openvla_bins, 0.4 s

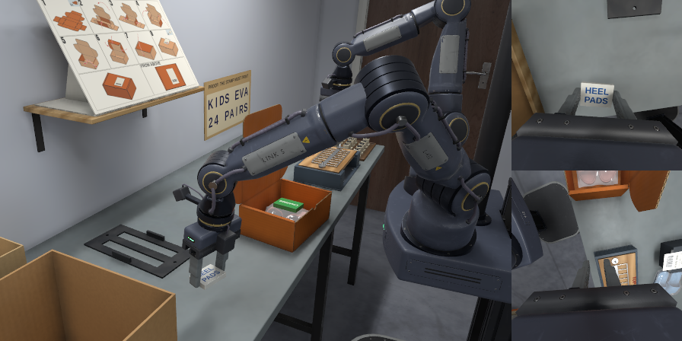R 256 -144 1386, -3 93 37, -85 -22 49, 26. L -95 203 866, -15 89 44, 64 -26 72, 59. Base. Camera 613, 3 -93 -37

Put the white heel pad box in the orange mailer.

128 128 128 128 128 128 60 152 87 184 126 181 148 131 128 128 128
